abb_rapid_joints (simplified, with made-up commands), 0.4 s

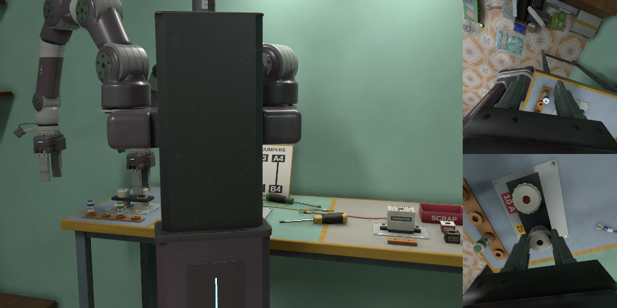R joints -45 68 20 55 0 37 166, 412 166 66, 0 0 -100, 85 -52 0, 40. L joints 41 32 40 89 -1 19 -149, 340 432 138, 0 0 -100, 95 -32 0, 55. Torso joints 833. Base. Camera -1146 122 416, 98 -16 -15, -16 -99 -1
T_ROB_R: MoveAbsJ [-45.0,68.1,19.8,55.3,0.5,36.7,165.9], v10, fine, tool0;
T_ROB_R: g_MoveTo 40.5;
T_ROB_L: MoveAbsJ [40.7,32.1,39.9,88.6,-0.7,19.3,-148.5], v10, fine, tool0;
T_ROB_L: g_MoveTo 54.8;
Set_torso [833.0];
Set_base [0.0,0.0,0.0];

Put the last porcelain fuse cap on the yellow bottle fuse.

T_ROB_R: MoveAbsJ [-45.0,67.7,20.3,55.6,0.5,35.8,142.4], v10, fine, tool0;
T_ROB_R: g_MoveTo 55.5;
